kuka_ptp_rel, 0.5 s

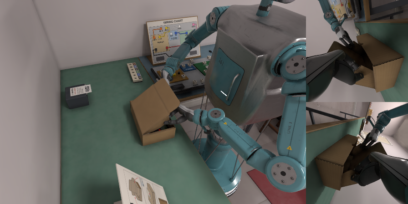R joints 4 52 -37 122 42 -9 -71, 428 -145 114, 89 16 -44, -10 98 15, 0, tips 16 38 124, 22 49 125, 5 54 122. L joints 33 45 -80 126 -38 -40 12, 412 59 116, 90 -2 -43, -5 99 -15, 0, tips 17 -36 123, 22 -49 125, 5 -50 122. Torso joints 329. Base. Camera 600 581 728, -18 -72 -67, -97 23 1

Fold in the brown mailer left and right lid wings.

R: PTP_REL {A1 -0.61, A2 -1.15, A3 -5.64, A4 -7.46, A5 -5.38, A6 14.93, A7 -4.85}
L: PTP_REL {A1 -8.52, A2 -2.95, A3 2.86, A4 -7.77, A5 -23.59, A6 3.33, A7 9.33}
